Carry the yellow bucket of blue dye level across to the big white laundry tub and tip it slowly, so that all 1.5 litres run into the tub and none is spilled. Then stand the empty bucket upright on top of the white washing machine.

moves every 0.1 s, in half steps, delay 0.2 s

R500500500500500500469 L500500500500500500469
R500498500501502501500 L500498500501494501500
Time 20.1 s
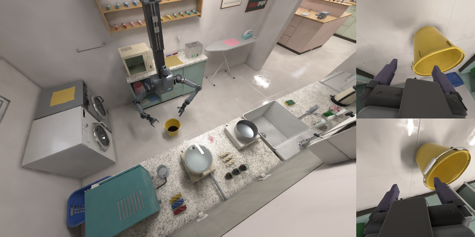C556 R395924507546588490568472568094e319854573 L489929560457586473510475404094e568818608

R500496500503504500500 L500496500506486503500
R501496501506506500500 L500492500510476504500
R501494501508508500500 L500490500514468505500
R504490501511512499500 L499488501519458509500e503514524
R508490500513514501500 L499486501522446509500e504516528
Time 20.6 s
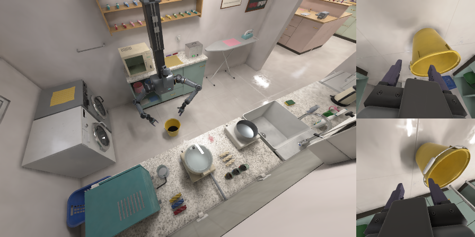C556 R396923508546589492571469563063e319854571 L489927561459587472527483405063e568818610

R513492504514516502500e504500477 L497486503523440510500
R516490503514516502500e498490469 L495486503522440512500
R517490502514516502500e495484463 L492488503522440512500
R520492502514516502500e496484462 L490490505519438512500
R524494503514516502500e499486462 L489490506519438512500
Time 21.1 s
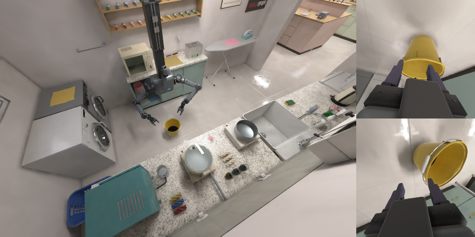C556 R399921508544590497580463547063e320853564 L488923561466589471573506432063e569821614

R526494504514516502500e502488462 L489492506519438512500
R529496504514516502500e506490463 L489494506518440513500
R531496504514516502500e511494464 L489494506515438513500
R534498504514516502500e514496464 L486494509515438513500
R533500505514516502500e516498464 L484496509515438513500
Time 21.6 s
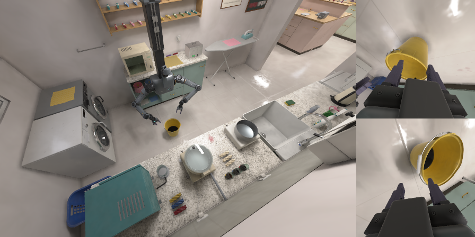C556 R407919509542591502587459529063e321850554 L485921563474591468596523487063e568825615

R533500505513516504500e521500465 L484498509515438513500
R536500505513516504500e524502465 L485498508512438513500
R539500505513516504500e526502465 L485498511512436513500
R540500506513516504500e529502467 L485500511511436515500
R541502505513516504500e532504467 L484500509509438516500
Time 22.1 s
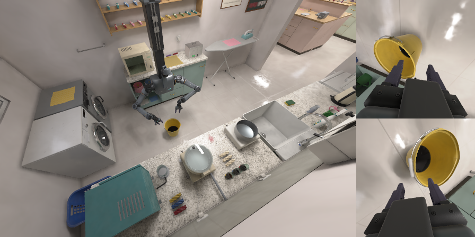C556 R416919511540592508591460509063e327850544 L481921566481592467582533546063e565832614

R541504505513516504500e532504467 L482502511508438515500
R540504506513516504500e534502468 L482502511508436515500
R539502505514516505500e535502470 L481502510508436515500
R541504505514516505500e536502468 L481504510506436514500
R541506505512516505500e535500470 L482506511505436515500
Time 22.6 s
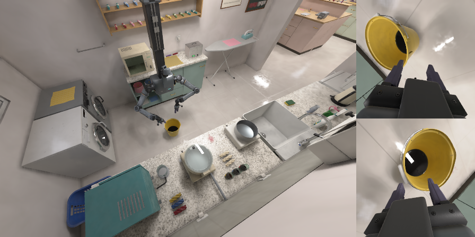C556 R428920512538592514593463490063e336851535 L476921569489593465536537586063e560840615

R539506505512516505500e537498471 L484506512504436517500
R539506505513518506500e538498472 L484506512502436515500
R540506506513518506500e540498474 L482506511502438515500
R537506506512516505500e537496474 L484506509501438517500
R536508505512516505500e537494474 L485508508499436516500
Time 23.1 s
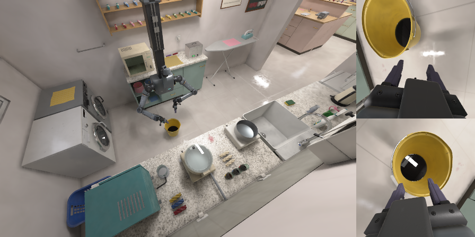C556 R439922514535592519591471470063e347851527 L471922572496593464474534590063e552853621

R536508505512516508500e538494475 L486508509498436514500
R534508504512516508500e540498482 L486506509497438516500
R533508502513516506500 L488506508495438517500
R533508502512516505500e538504491 L488508505495438517500
R529508504510516507500e535496485 L488508505495438517500
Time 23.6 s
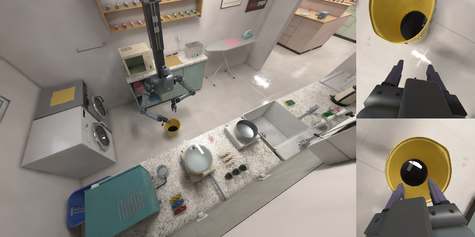C556 R448924515533591524587481454063e358850522 L467925574505593462423527557063e548857623

R523508504512516508500e535494485 L488508508492438517500
R521510503512516508500e532496488 L489510509492438517500
R521510503512516508500e530494487 L492510503492440517500
R520508502510516509500e529494488 L493508505490440518500
R516508503510516509500e528500496 L496508504490438518500
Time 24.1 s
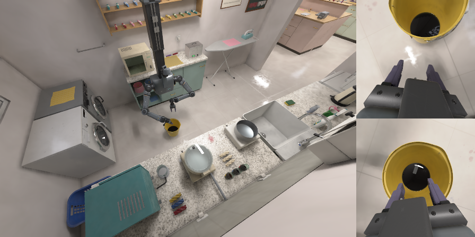C556 R455927516530591530579493439063e367849518 L464927576512592462401514501063e544858615

R511510502510518509500e524504500 L497510503490438518500
R507510504509516508500e520502499 L496510504488444516500
R503508503507512507500e514496496 L497506503490452515500
R503504500507510504500e511494494 L497504500492464512500
R503502500504506504500 L500504500493474507500
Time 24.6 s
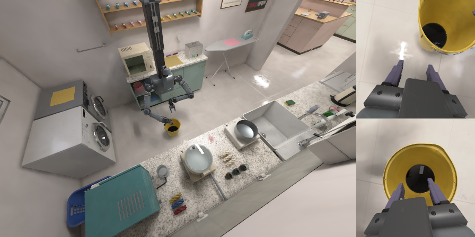C556 R458929517528590534570505428063e373849517 L463929577519590461414496449063e541858606

R500502500503504503500 L500502500496484504500
hold
hold
hold
hold
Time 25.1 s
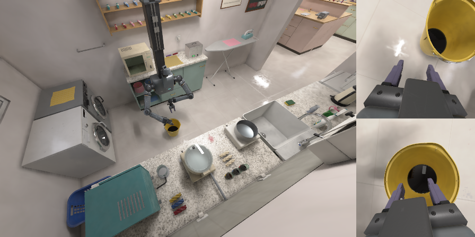C556 R458930517527589535567509426063e374848517 L463930577521590461422491438063e539858605

R500500500 L501500499 B504498503
B515494512
B530488522
B542484531
B549481536
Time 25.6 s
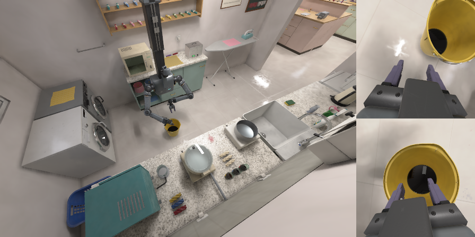C556 R462931514526589537569509428063e378848508 L465930574522590462424491436063e540858602

B550481537
B545483533
B536486527
B523491517
B509497507
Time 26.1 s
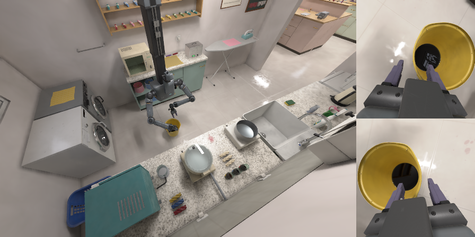C556 R479929487521590539578508438063e395848475 L474930547527589464433491426063e544858589

hold
hold
hold
hold
hold
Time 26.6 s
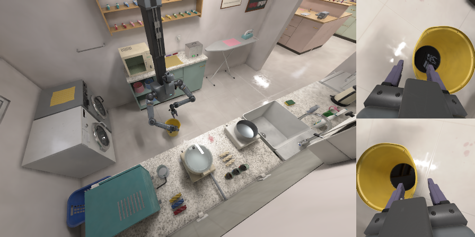C556 R480930489521589540579509439063e397848473 L474930549527590465434491426063e545858588

hold
hold
hold
R502512513 L503510503
R507522517 L508522497
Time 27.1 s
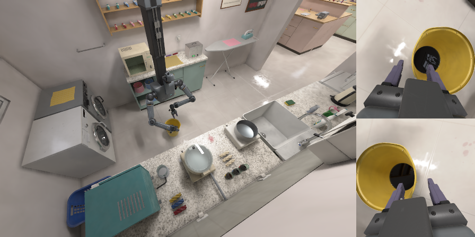C556 R480930487521589539579509439063e397848473 L475930547527590465434491426063e545858588

R513536522 L514536491
R516548527 L516548488
R513556530 L518556486
R513558530 L517556483
R513556528 L516556479
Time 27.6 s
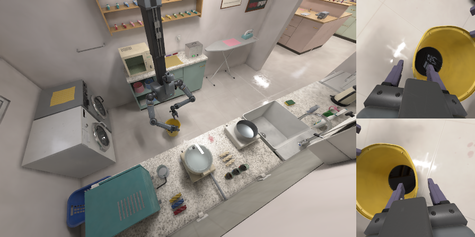C556 R483941494521589540579509439063e401853477 L479941545528590465434491426063e544859589

R513554525500498500500 L517554478
R511548521 L514548481
R509540516 L512538484
R506530514 L508530488
R503520508 L507520493
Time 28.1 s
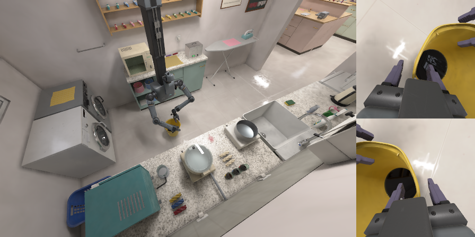C556 R487955500520589540579509440063e409857484 L483955539528590465434491426063e540862591

R502510504 L504510496
R500504500
hold
R500500500500500500460 L500500500500498500460
R500500500500500500460 L499500501500498500460
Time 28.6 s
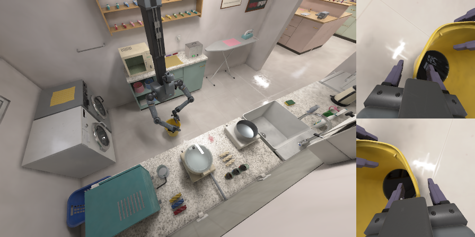C556 R487958502520589540579509440063e410858485 L484957538527590465434491426063e540863591

R500500500500500500460 L499500501500500500460
hold
L500500500500500500460
R500498500500500500460 L500500500500500500460
R500500500500500500461
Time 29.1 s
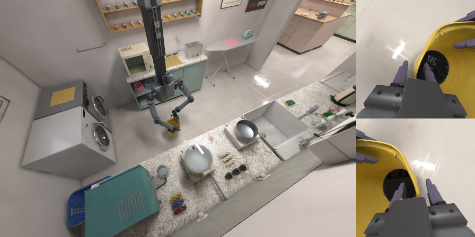C556 R487958502520589540579509440039e410858485 L484957539528590465434491425026e539863591

hold
L499500499
hold
hold
hold
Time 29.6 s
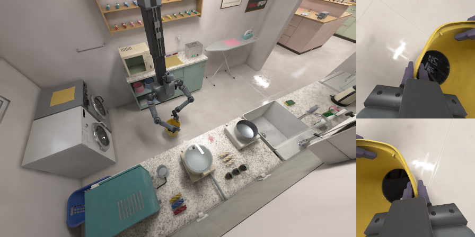C556 R488958501521589540580508440015e410858485 L484957539528590466433493426015e539863591

hold
R495490506500504506500 L499490499497496506500
R496480504500504508500 L499480499498496509500
R499468501502504510500 L501466496496496513500
R503458497502504513500 L507456490495498514500
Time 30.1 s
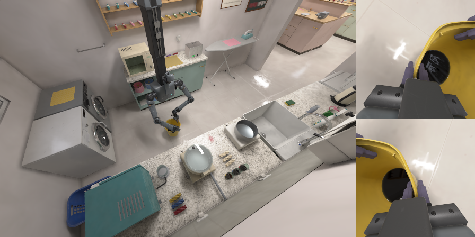C556 R487956501520590538579508440016e410858484 L483956539527590466433493426016e540863592

R506448484502510513500 L517448478495506512500e538474523
R506444473503518508500 L525444466495514509500
R501440463504526504500 L531444456493520507500
R495444461507530504500 L533448451493526507500
R494454465507530504500 L531454453496528507500
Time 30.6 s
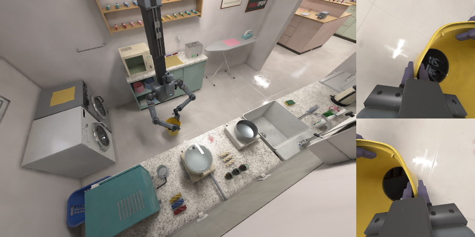C556 R488944496521592534571509430016e404855480 L489944534520591464425490435016e548858599

R495460469509530505500 L534460456496526507500e528474517
R495462469509532505500 L534462453496526507500e527472503
R497462468509532502500 L534462450496528507500e528470496
R497464468508532500500 L534462447496528507500
R495466469508532500500 L531464447497528506500
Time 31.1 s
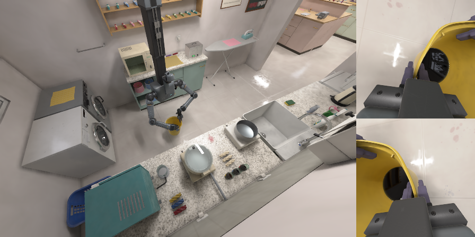C556 R486934487530592527548510413017e395854477 L498935523508591460409490459016e554852601

R494466471509532502500 L528464447497528506500
R496466472509532502500 L528458447498526509500
R500464473510530501500 L530456446498526509500
R501464472508530500500 L532458443497528506500e518464473
R504464471507532501500 L534458441496528507500e515464471
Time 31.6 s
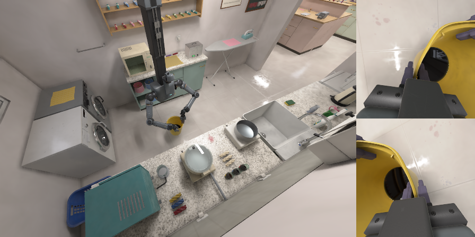C556 R485925479537591517521510403017e387853477 L506926510496592460401490487017e559844594

R508462473507532501500 L535458440498526509500e515464471
R517458472508530500500 L541454440499526507500
R527454470508528500500 L547450438499524507500
R534454471508522500500 L548452446499518507500
R537460474507514498500 L543458458499510507500
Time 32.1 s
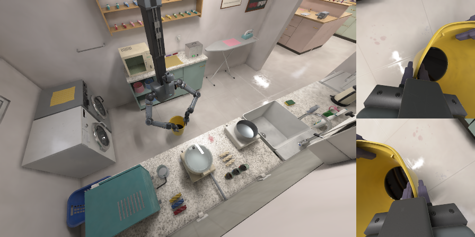C556 R487915471540591506493510401017e387852475 L517916495485592463402490515017e562835585

R533470481 L534468471
R525480490510504498500 L523478483
R513488498 L509486492500498508500
hold
hold
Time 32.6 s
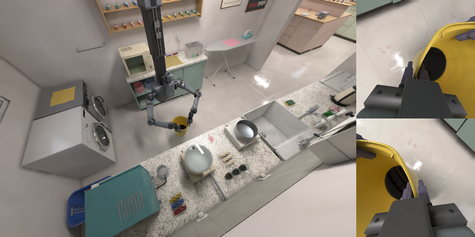C556 R495909466541591504487510401017e393849473 L526909488483591463403490521017e564830581

R503494500508502500500
hold
L500494497
R504492501 L500492497
R503486500e503486497 L499486499e503486500
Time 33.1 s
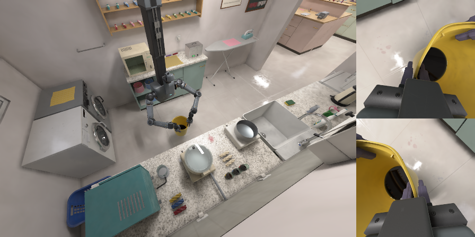C556 R494909466541591503487510401017e393849473 L525909488482591463403490521017e564830581

R503478500e503478497 L499478499e501478501
R503472500e504474498 L498472496e500476500
R503468500e504470498 L500466497e500472500
R503460500e504464498 L500460497e500466500
R503454500e504460498 L500454497e500462503
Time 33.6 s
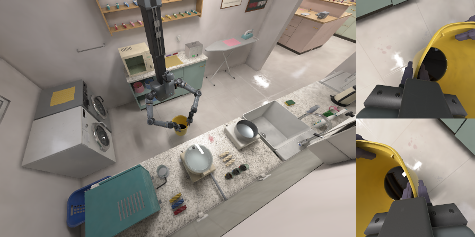C556 R494904466541591503487510401017e393844473 L525904488482591463403490521017e564825581

R501450501e504458498 L499450499e500460503
R501444501e505454497 L499444499e503456503
R503448500e505456497 L500446497e501456501
R503454500e504458498 L500454497e501460501
R503458500e503460500 L500458497e500462503
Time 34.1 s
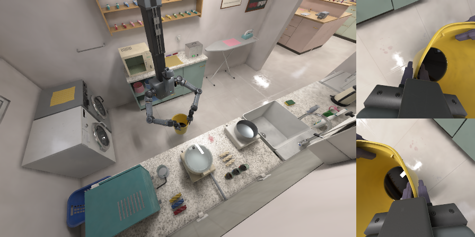C556 R494891466541591504487510401017e394833473 L525892488482591463403490521017e564813581

R501454501e504458498 L499454499e500460503
R501456501e504458498 L499456499e499462501
R503456500e504458498 L499454499e500462503
R503454500e503458500 L500454497e500460503
R501452501e504456498 L500452497e501458501
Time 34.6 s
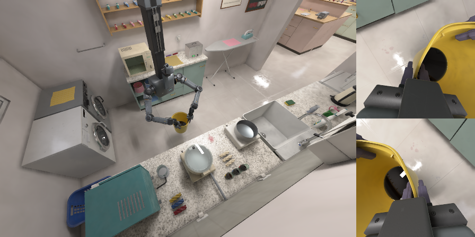C556 R495881466541591503487510401017e393821473 L525881488483591463403490521017e564802581

R501454501e504458498 L499454499e500460503
R501456501e503460500 L499456499e500462503
R503454500e504458498 L499454499e500460503
R503454500e504458498 L499454499e501460501
R503456500e504460498 L500456497e501462501
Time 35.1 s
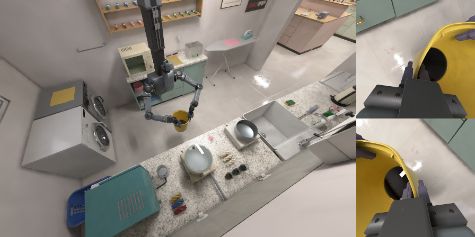C556 R494869466541591503487510401017e393810473 L525869488483591463403490521017e564791581

R501456501e503462500 L500456497e500464503
R501456501e503460500 L499456499e500462503
R501456501e503458500 L499456499e500460503
R503456500e504458498 L499456499e499460501
R503456500e504458498 L499456499e499460501
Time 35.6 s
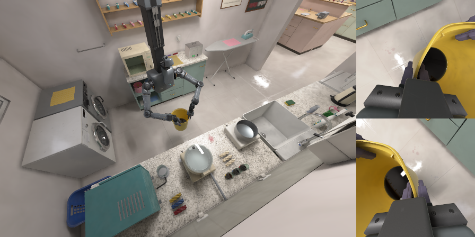C556 R494858466541591503487510401017e393799473 L525858488483591463403490521017e564780581

R503454500e504458498 L499452499e501460501
R501454501e504458498 L499452499e501460501
R501456501e504458498 L500456497e500462503
R501458501e503460500 L498458496e500462503
R501454501e504458498 L499454499e500460503
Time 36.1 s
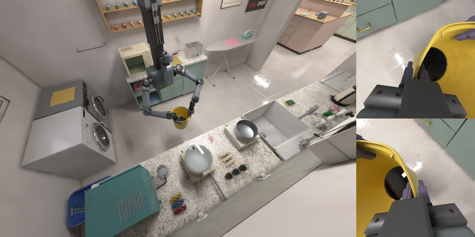C556 R495847466541591504487510401017e393788473 L526847488483591463403490521017e564769581

R501454501e504458498 L499454499e500460503
R503454500e504458498 L500454497e500460500
R503454500e504460498 L500454497e500460503
R501456501e503460500 L499456499e500462503
R501454501e504458498 L499454499e500460503
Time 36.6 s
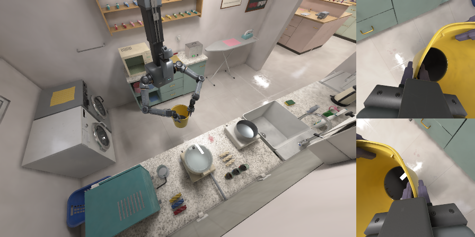C556 R495836466541591503487510401017e393777473 L526836488483591463403490521017e564758581

R501454501e504458498 L499454499e500460503
R503454500e504458498 L499452499e500460503
R503454500e504458498 L499454499e500460503
R501456501e504458498 L499456499e500460503
R501456501e504458498 L499456499e500462503
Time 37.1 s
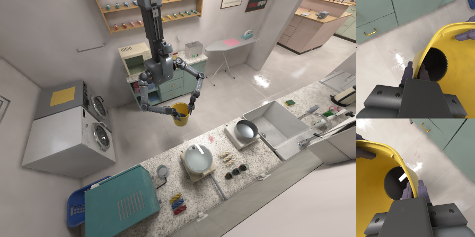C556 R495825466541591504487510401017e393766473 L526825488483591463403490521018e564746581

R501456501e503460500 L499456499e499462501
R501456501e503460500 L499456499e500460500
R503458500e504460498 L499458499e500460503
R503462500e504460501 L499460499e499464501
R501468501e503464503 L499468499e499468501
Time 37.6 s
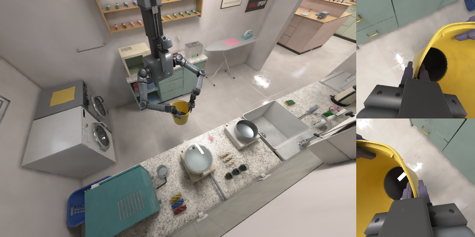C556 R495814466541591503487510401017e393755473 L525814488483591463403490521018e564735581

R501474501e503472500 L499474499e499476501
R501482501e506486500 L499482499e499488499
R501488501e506494500 L499486499e499496499
Re503498500
hold
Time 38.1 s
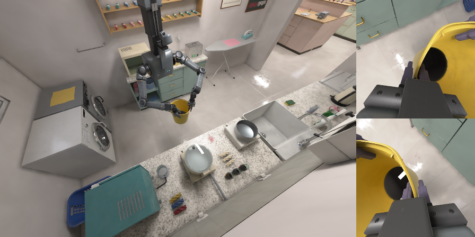C556 R495809466541591504487510401017e393749473 L525810488482591463403490521017e564730581

hold
hold
R501492501 L500490497
R501486501e503488497 L500484497e501490501
R501476501e503478497 L500476497e501480501
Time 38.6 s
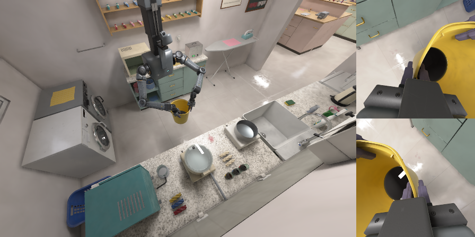C556 R495809466541591504487510401017e393749473 L525809488483591463403490521017e564730581

R503468500e504472498 L500468497e501472501
R503462500e504466498 L500462497e501468501
R503456500e504460498 L499454499e500462500
R501448501e504456498 L499448499e501458501
R501442501e504454496 L497440497e501454501
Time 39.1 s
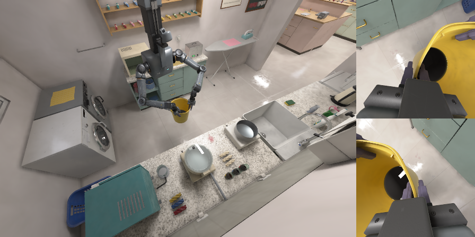C556 R495801466541591504487510401017e393741473 L526802488482591463403490521017e564722581

R503446500e504456498 L500446497e501456501
R503450500e504456498 L500450497e501458501
R501454501e501458499 L499454499e500460503
R501454501e504458498 L497454500e500460503
R501456501e503458500 L499456499e500462503
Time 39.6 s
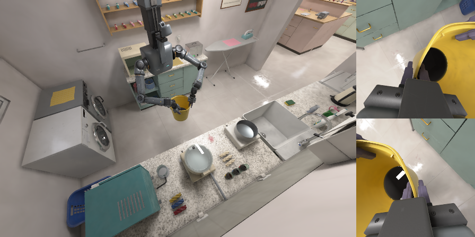C556 R495788466541591503487510401017e393730473 L526789488483591463403490521017e564710581

R501456501e503458500 L499456499e500460503
R501452501e504456498 L499452499e501458501
R501454501e504458498 L499454499e500460500
R503456500e504458498 L500456497e500462500
R501454501e503458500 L499454499e500460503
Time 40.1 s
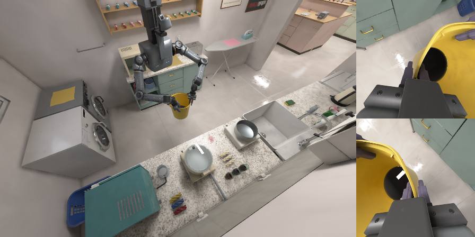C556 R494777466541591504487510401017e394718473 L525777488482591463403490521017e564699581

R501450501e504456498 L497450500e500458503
R501452501e504456498 L499452499e501458501
R503456500e503458500 L500456497e501460501
R501454501e503458500 L499454499e500460503
R503452503e504456498 L497452500e500458503
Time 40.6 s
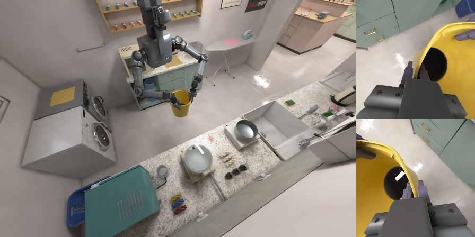C556 R495766466541591503487510401017e393707473 L526766488483591463403490521017e564687581

R501450501e504456498 L499450499e501458501
R501454501e503458500 L500454497e499460501
R501454501e503456500 L499454499e500460503
R501454501e503456500 L497454500e500458503
R501452501e504456498 L499452499e500458500
